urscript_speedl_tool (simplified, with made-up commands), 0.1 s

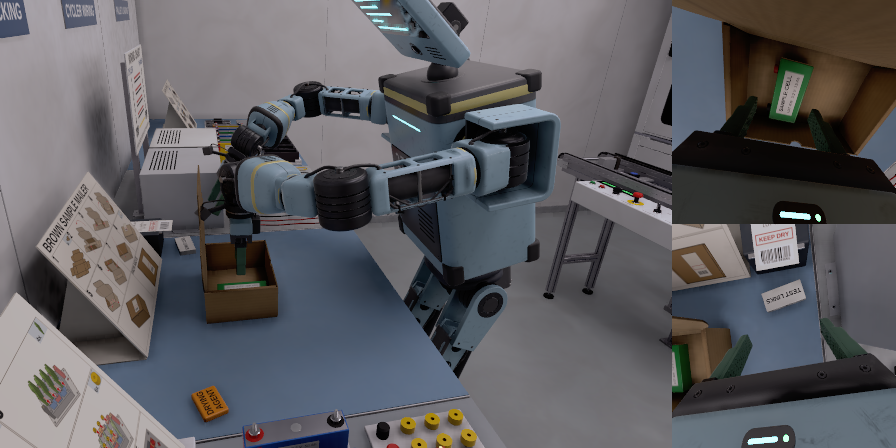R -327 514 1273, -45 88 -16, -34 0 94, 96. L -198 538 980, -2 100 -1, -23 1 97, 72. Base. Camera 647, 2 40 92, 100 -5 0

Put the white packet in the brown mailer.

right: speedl(in_tool([0.102, 0.033, 0.189, 0.13, 0.01, -0.23]), a=5)
right: rq_move(18)
left: speedl(in_tool([-0.006, -0.201, -0.108, 0.00, 0.45, -0.01]), a=5)
left: rq_move(100)
set_base([0.000, 0.000, 0.00])
